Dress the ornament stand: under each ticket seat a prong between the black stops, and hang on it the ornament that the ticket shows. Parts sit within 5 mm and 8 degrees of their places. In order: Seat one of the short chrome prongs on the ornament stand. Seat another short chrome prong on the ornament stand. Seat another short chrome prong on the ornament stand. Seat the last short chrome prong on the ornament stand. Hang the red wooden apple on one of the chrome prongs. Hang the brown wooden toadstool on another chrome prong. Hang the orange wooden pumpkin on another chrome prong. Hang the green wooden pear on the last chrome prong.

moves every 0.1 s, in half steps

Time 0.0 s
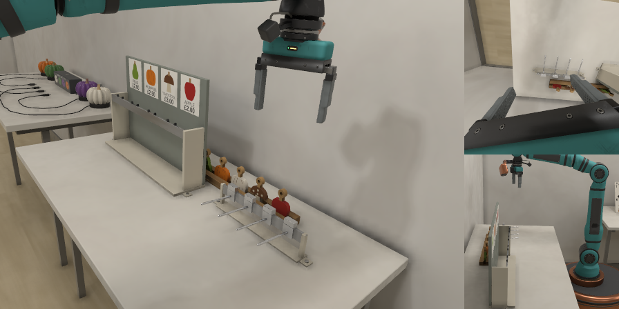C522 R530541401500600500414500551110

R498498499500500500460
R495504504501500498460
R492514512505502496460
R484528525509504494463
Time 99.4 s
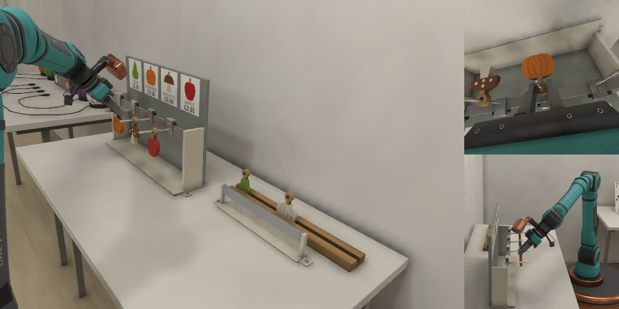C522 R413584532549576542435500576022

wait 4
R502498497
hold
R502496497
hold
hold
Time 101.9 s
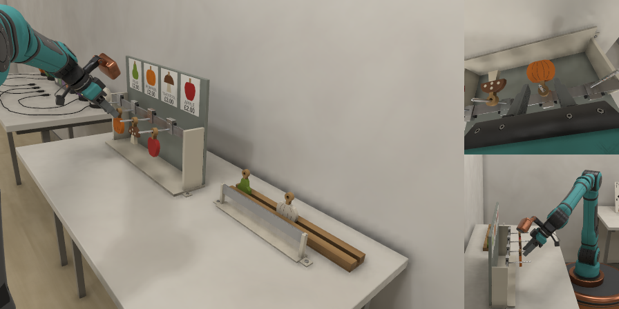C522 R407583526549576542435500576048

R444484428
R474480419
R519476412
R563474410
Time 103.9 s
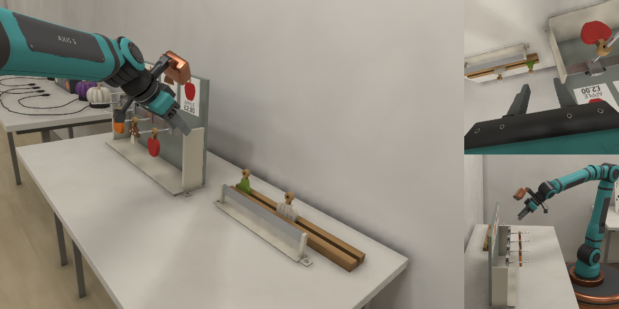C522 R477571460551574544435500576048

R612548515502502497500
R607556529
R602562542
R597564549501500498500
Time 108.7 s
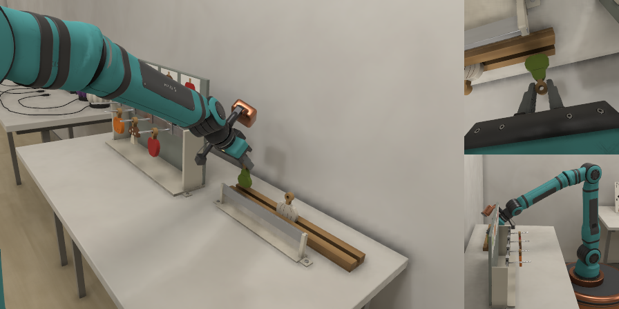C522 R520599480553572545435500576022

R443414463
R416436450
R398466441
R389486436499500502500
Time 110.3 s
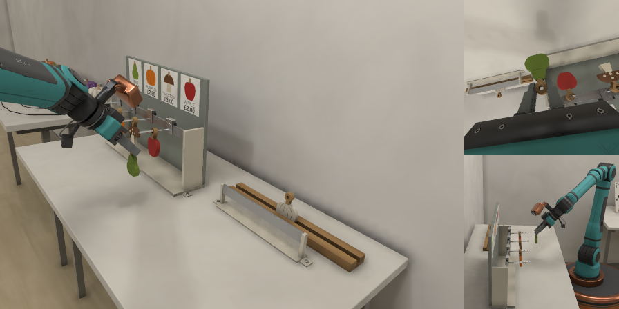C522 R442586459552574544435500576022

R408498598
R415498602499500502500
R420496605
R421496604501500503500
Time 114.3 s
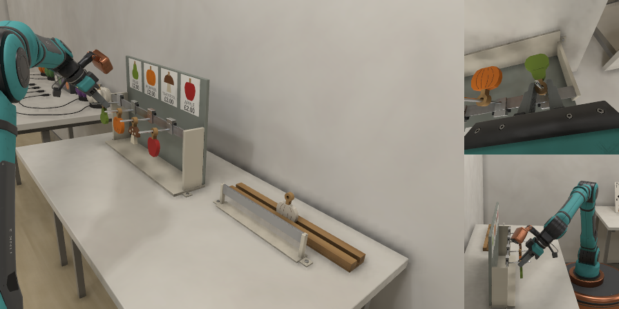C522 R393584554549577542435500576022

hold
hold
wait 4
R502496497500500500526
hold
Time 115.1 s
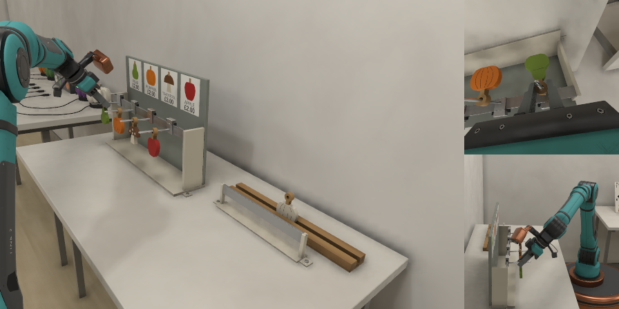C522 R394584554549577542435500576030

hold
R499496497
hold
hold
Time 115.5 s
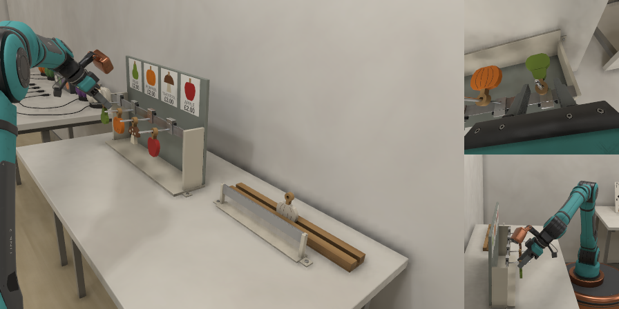C522 R394584554549577542435500576048

hold
hold
R495496492
R485494483
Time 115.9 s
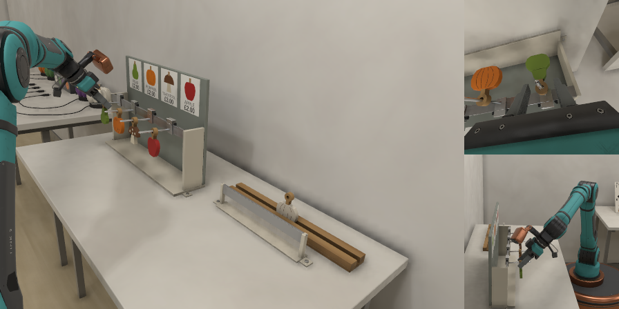C522 R393584554549577542435500576048

R467490469
R453488455
R439484444
R427480436
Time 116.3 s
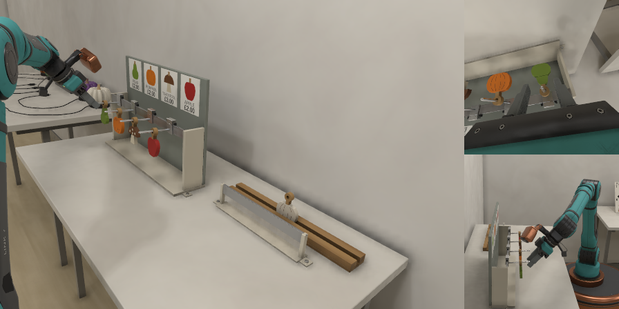C522 R384582546549576542435500576048

R423470431
R423452431
R430444436
R440444445
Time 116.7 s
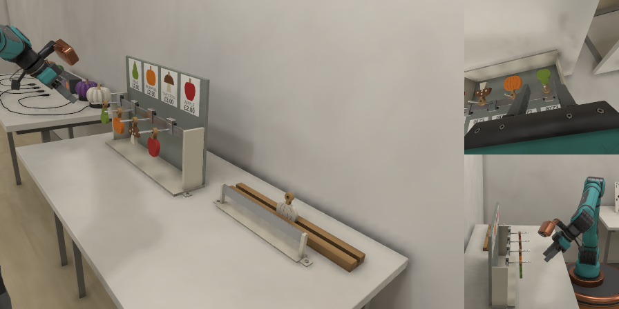C522 R370574534549576542435500576048

R452454457
R467466469
R480478480
hold
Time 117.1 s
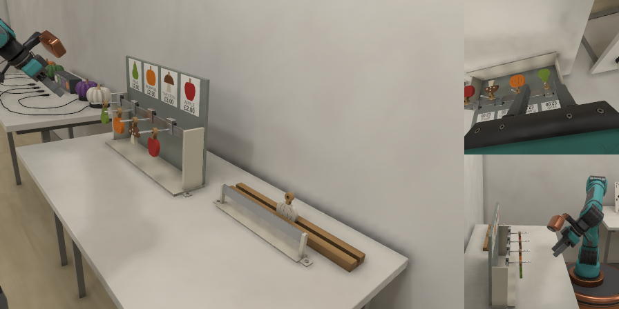C522 R364569529549576542435500576048

hold
hold
R502496497500500500534
R514496490501502503500
R528496482501506503500
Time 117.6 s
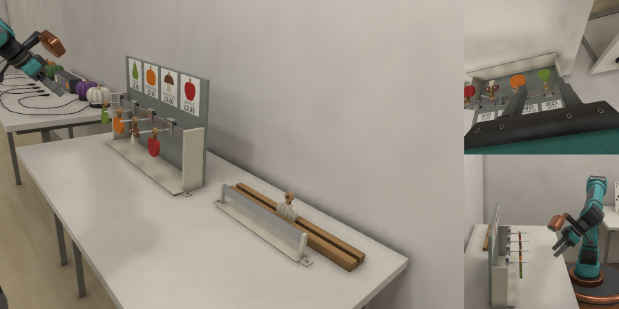C522 R365569529549577541435500576071

R549494472501510506500
R565494461500514507500
R586494451501518510500
R600494441501522510500
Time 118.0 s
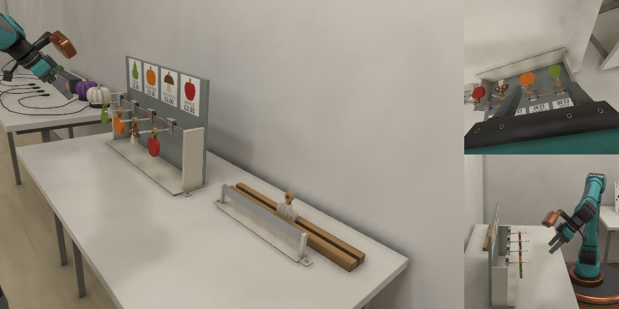C522 R376568523549579538442497581082

R611494438502524511500
R613494435501524513500
R614494433501524513500
R614494433500524512500
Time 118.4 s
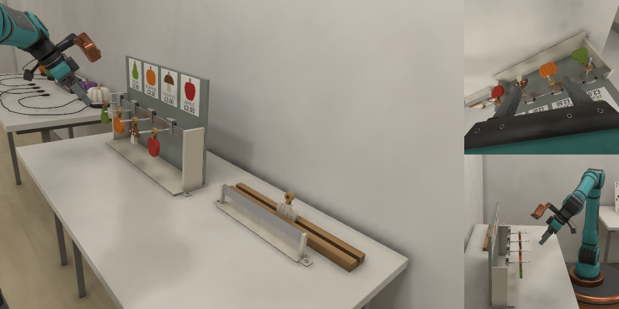C522 R396568512548582531455492589082

R613494435500524512500
R615494436500524512500
R616494435501524513500
R614494433501524510500
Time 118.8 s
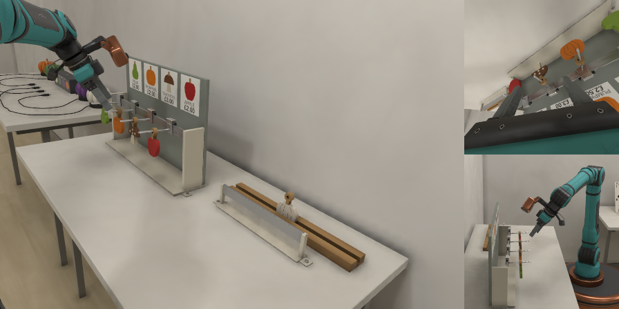C522 R417568500545586525470489595082

R613494435501524510500
R613494435500526512500
R613496435501526513500
R614498433501524513500
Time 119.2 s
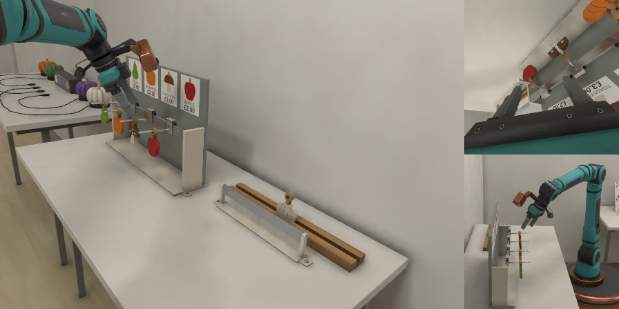C522 R438567489541589518486486598082

R613500435501524510500
R613504435500524512500
R612508437500526512500
R613510435500524512500
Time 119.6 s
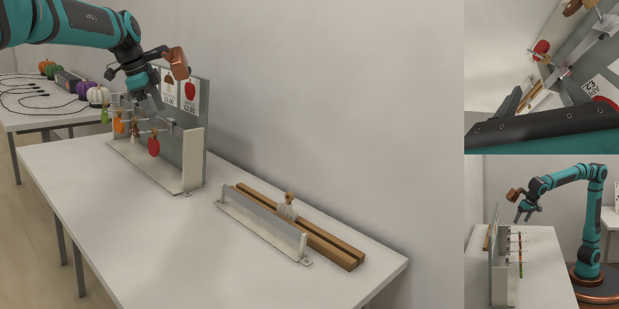C522 R458568477536592513502486599082

R612514437501524510500
R612518437501524510500
R611522438502526511500
R610524437501526513500
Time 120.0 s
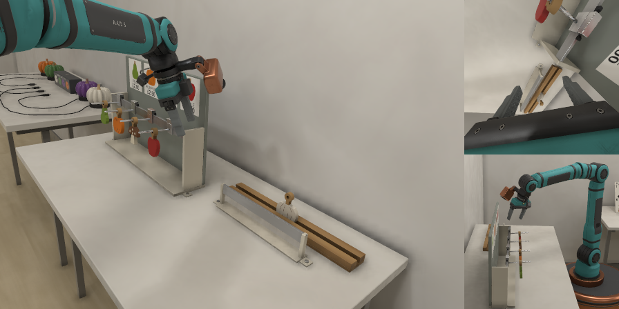C522 R479572466531595508519486597082

R610528437500524512500
R608530439501524510500
R608532439501524510500
R608532439501524510500
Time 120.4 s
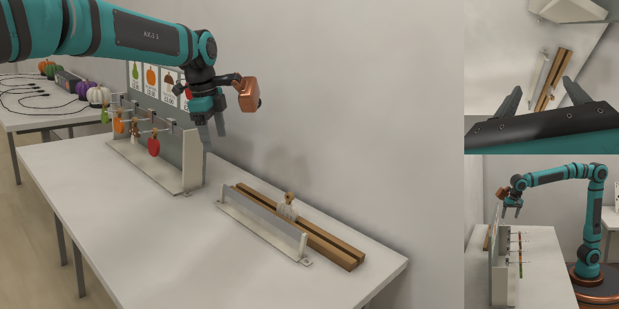C522 R499578455524597505535487593082

R608534439500524512500
R607534441500524512500
R607534441500524512500
R607532441501524510500
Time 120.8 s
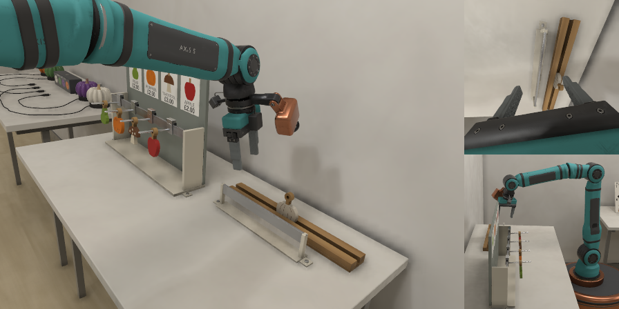C522 R519584444517599502549490586082

R607532441501524510500
R607532441501524510500
R607532441500524512500
R605534441500524512500
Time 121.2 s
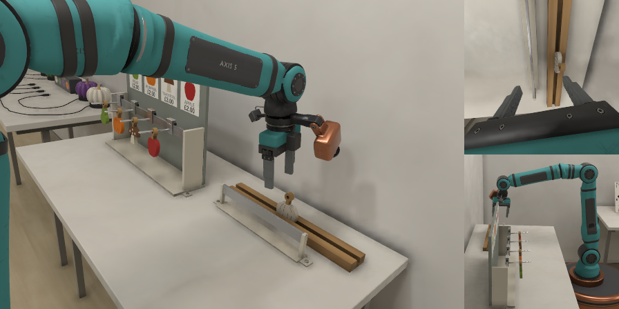C522 R539591433509600501563494578082

R605538444500526512500
R602544449500524512500
R590558463501520510500
R575570477501514506500
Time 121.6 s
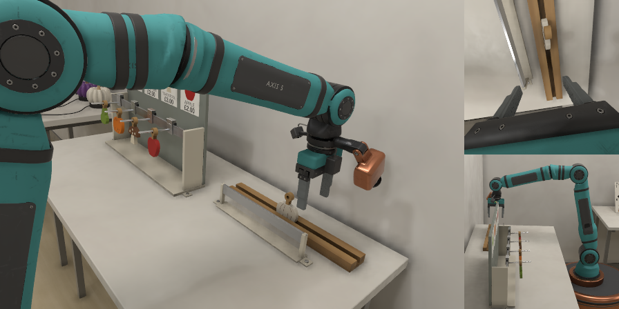C522 R558599424501600500574499567082

R551572490
R533562500
R517544504
R507528504498500499500
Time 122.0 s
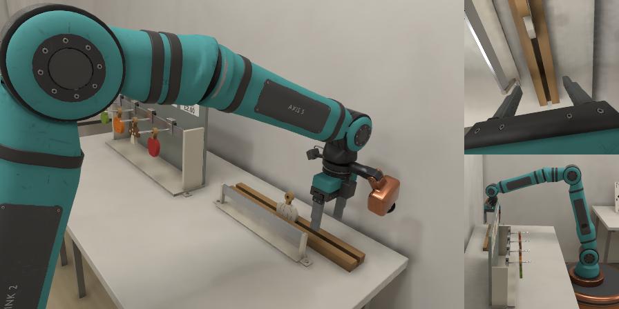C522 R565611423500600501576500565082

R502512504
R499502502
hold
hold
hold
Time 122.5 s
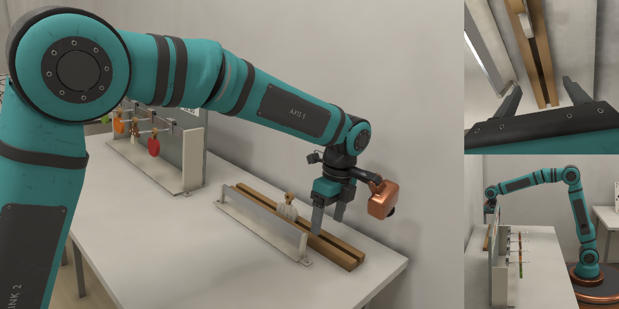C522 R566613424500600500576500565082

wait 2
R497510501
R497526501
R497546501
R497556501
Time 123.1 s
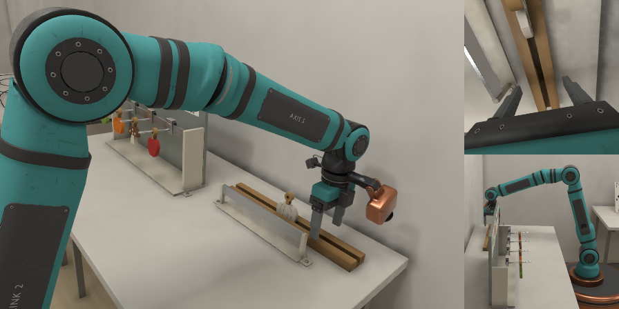C522 R566618424500600500576500565082

R496552502
R494538501
R496518500
hold
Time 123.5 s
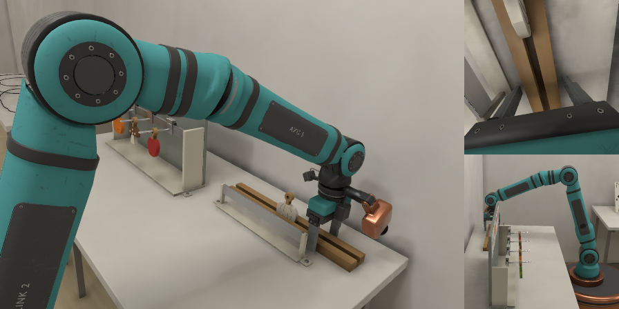C522 R565626424500600500576500565082

hold
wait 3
R497498501
R496498502
hold
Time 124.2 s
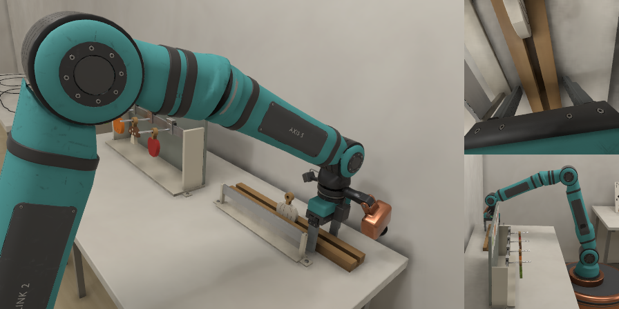C522 R565626424500600500576500565082

R497496501
hold
hold
R498496499500500500460
R498496499500500500460
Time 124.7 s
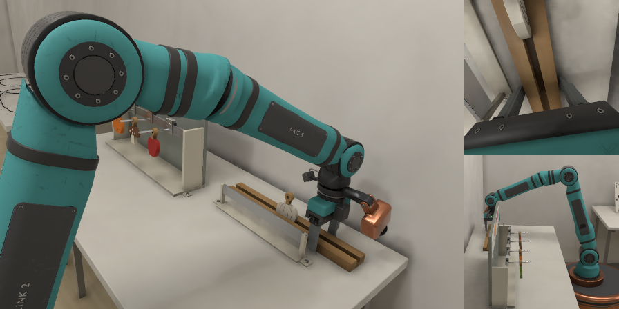C522 R565626424500600500576500565060

R498498499500500500460
R498498499500500500490
R498498499500500500490
R498498499500500500490
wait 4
R489498510
R480498520
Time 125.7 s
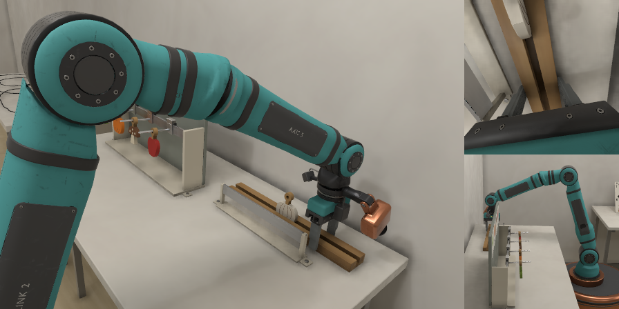C522 R565626425500600500576500565060

R466498538
R457498548
R449498557
R446498558
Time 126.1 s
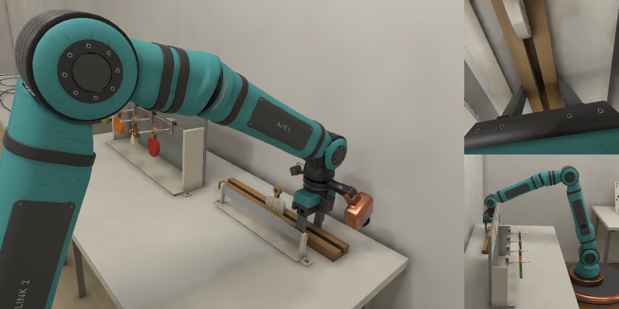C522 R557626434500600500576500565060

R446498558
R449498557
R449498557
R448498559
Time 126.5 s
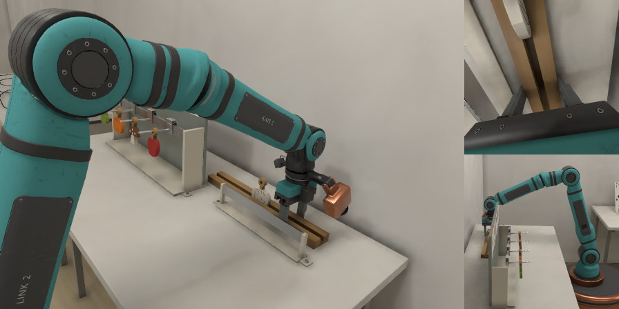C522 R548626444500600500576500565060

R448498559
R448498559
R450498556
R453496551
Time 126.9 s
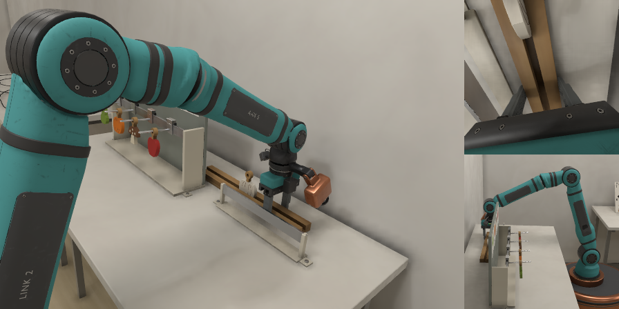C522 R539626455500600500576500565060

R461496542
R472496529
R483496515
hold
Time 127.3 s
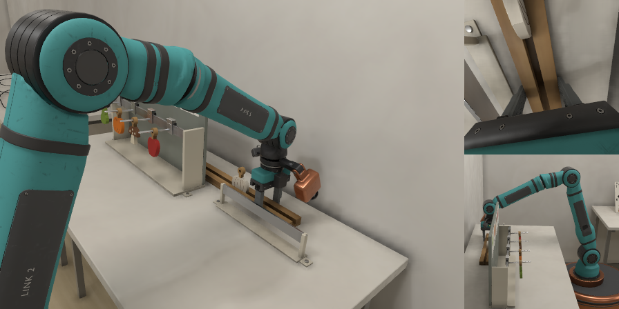C522 R535626460500600500576500565060

hold
hold
R498496499502500501516
hold
hold
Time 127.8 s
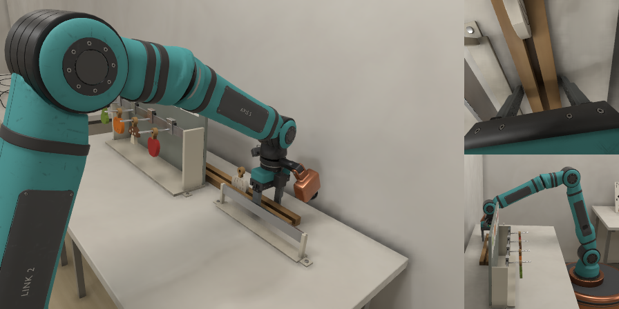C522 R535626460500600500576500565076

R498498499
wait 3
R498496499
R498486499
R498470499
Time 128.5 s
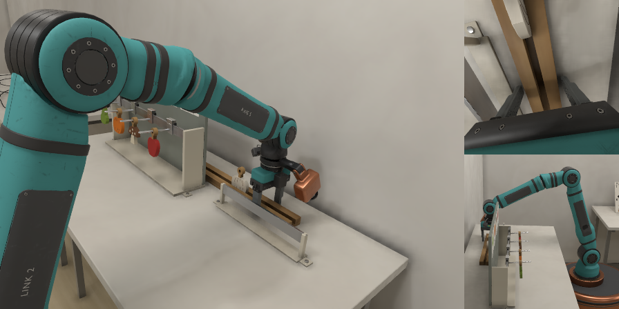C522 R535625460500600500576500565076

R498450499
R498434499
R497418498
R494406494
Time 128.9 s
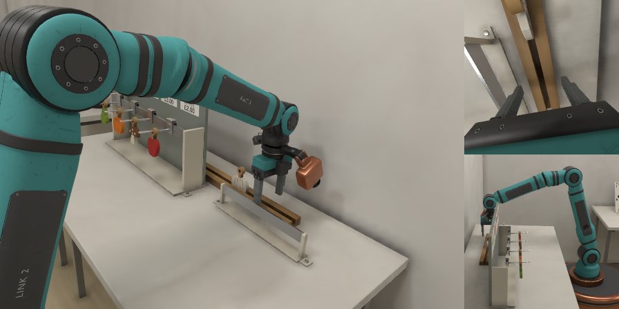C522 R535615460500600500576500565076

R488400482
R481400471
R475404458
R469412452
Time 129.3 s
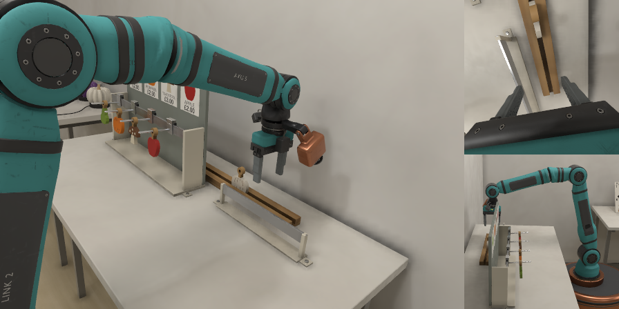C522 R532597456500600500576500565076

R469424452
R472438458
R480454468
R487470480
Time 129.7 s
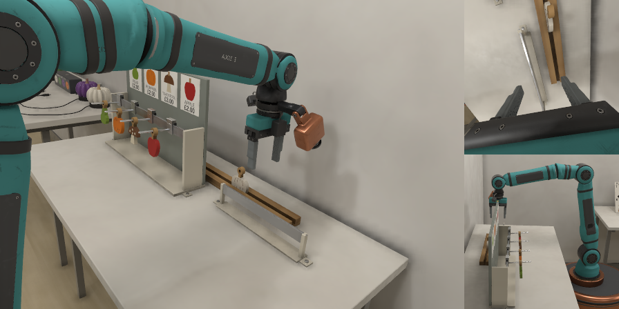C522 R527585448500600501576500565076

R493482488
hold
hold
hold
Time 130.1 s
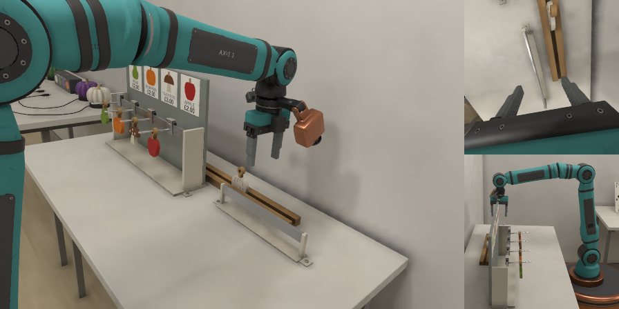C522 R527583447500600500576500565076

hold
hold
hold
hold
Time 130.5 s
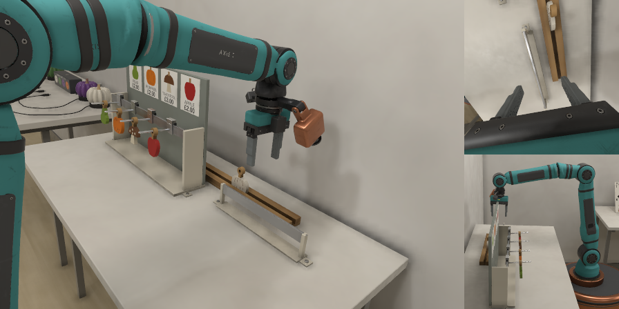C522 R527583447500600500576500565076

hold
hold
hold
hold
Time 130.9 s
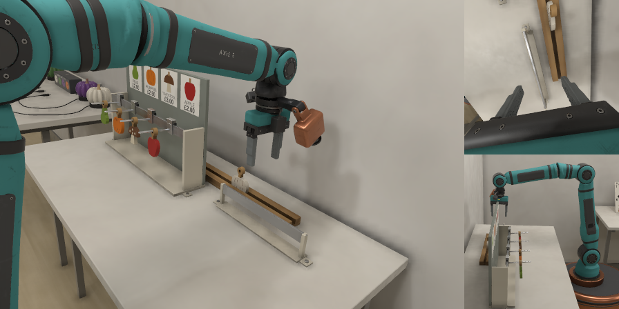C522 R527583447500600500576500565076

done
